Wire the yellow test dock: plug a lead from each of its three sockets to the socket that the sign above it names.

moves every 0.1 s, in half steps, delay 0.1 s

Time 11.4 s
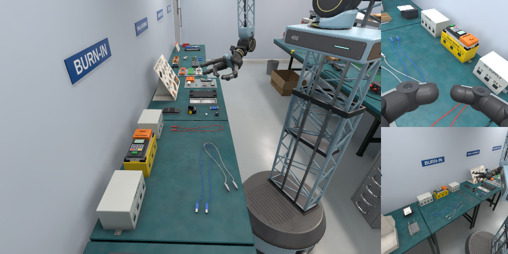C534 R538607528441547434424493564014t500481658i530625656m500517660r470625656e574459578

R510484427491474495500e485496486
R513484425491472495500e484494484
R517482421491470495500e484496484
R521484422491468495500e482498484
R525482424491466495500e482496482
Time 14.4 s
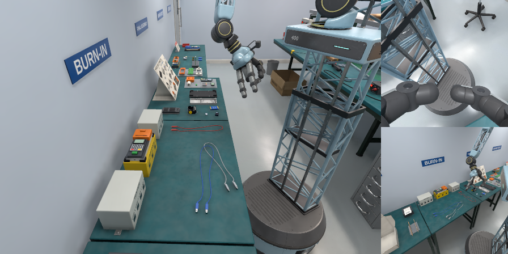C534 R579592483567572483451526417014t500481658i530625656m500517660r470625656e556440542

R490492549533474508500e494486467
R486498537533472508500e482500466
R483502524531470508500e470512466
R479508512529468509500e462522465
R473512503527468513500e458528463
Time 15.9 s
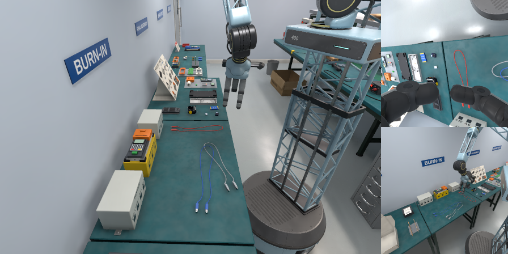C534 R548598482506581558478557421014t500481658i530625656m500517660r470625656e536453517

R451502436496484534500e476530463
R455500432494484534500e478528463
R458496431492486531500e480526463
R464496429490488531500e482524466
R466494428488490531500e482526468
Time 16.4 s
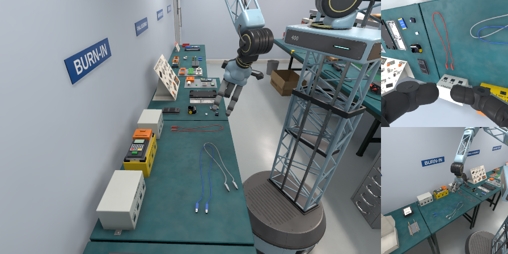C534 R535598465475581553473547416014t500481658i530625656m500517660r470625656e531459508

R472494428487490529500e484524468
R474490431485490526500e487520470
R478490433485490524500e489518471
R481488435485492522500e489520473
R483488438485494522500e489520475
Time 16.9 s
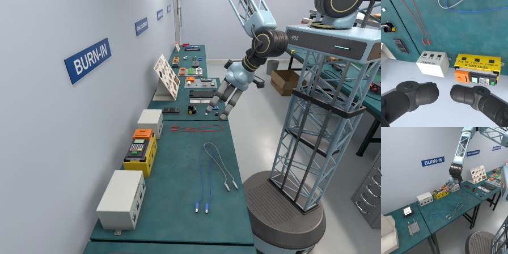C534 R528595446453578540470529409014t500481658i530625656m500517660r470625656e527465500

R487488442486494520500e491516477
R490488447486494518500e490516481
R492488451486496517500e492512479
R493488457486496515500e494510483
R494490461488496513500e496508483
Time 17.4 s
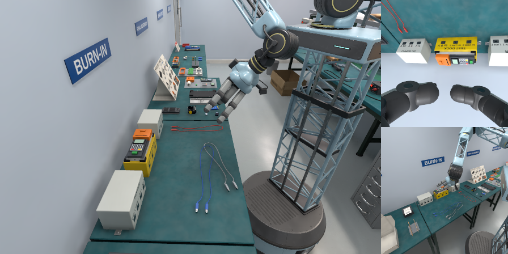C534 R524592432439574529470512405014t500481658i530625656m500517660r470625656e525469494

R498490466489496509500e497510488
R497492470491498509500e495508489
R497492475491498507500e497508494
R498494482493498505500
R499494488496498504500
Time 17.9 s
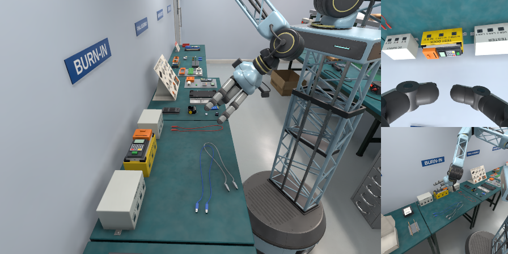C534 R523590424433571521472502404014t500481658i530625656m500517660r470625656e524472491

R501496494
hold
R500500500
hold
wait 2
R500506500
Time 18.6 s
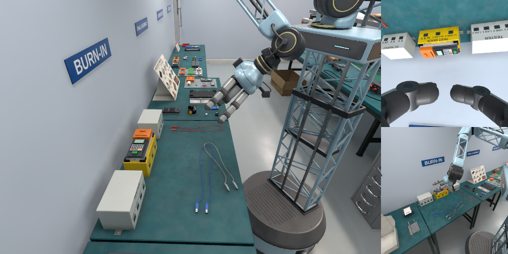C534 R523589423432571519473500404014t500481658i530625656m500517660r470625656e524471490

R500514500e498518500
R500524500e500530502
R500534500e502538500
R500544500e500542498
R500554500e497550494
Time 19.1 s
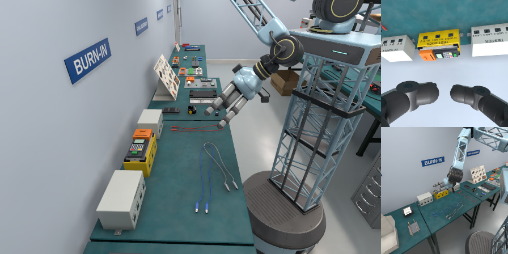C534 R523595423432571519473500404014t500481658i530625656m500517660r470625656e523477490

R500548500e498546496
R500544500e500542498
R502540500e500542500
R502536500e500540500
R500534500e500536500
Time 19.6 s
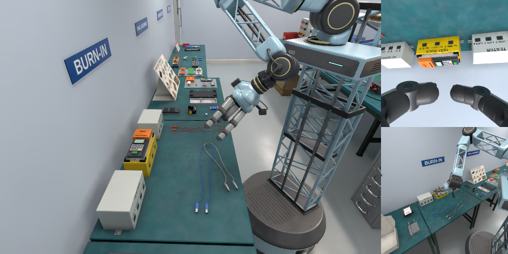C534 R523607423432571520473500404014t500481658i530625656m500517660r470625656e523488489

R500534500e502534500
R500540500e502540500
R500544500e500544500
R500542500e500544498
R500540500e500540498
